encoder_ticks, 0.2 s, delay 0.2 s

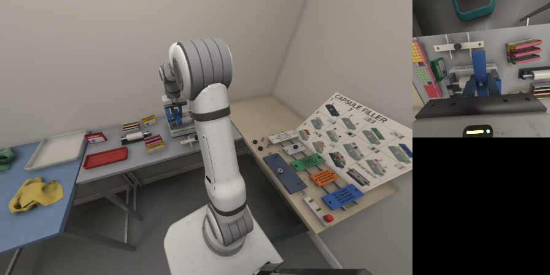R joints 4 21 95 0 63 6, 590 -34 176, 1 -1 -100, 16 99 0, 24. Torso joints 452. Camera -6 112 634, 61 -33 -72, -47 -88 0
2089,2290,3132,2045,2762,2111,24,452

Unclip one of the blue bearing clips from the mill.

2005,2264,3258,2047,2664,2193,0,452
